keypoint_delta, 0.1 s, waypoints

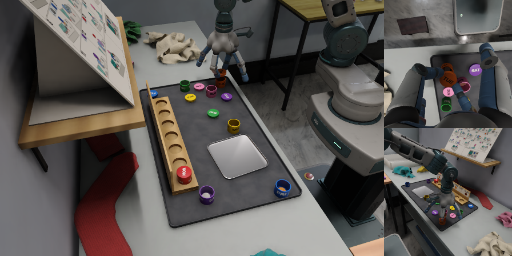R 103 575 921, 1 100 0, -55 0 -83, 32, tips 0 -25 156, 100 0 155, 0 26 157, -98 0 156. Base. Camera 650, -1 69 73, 100 1 0

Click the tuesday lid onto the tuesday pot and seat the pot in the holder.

R501500502492500490507500514t500522488i500500500m500464478r500500500 B500500500
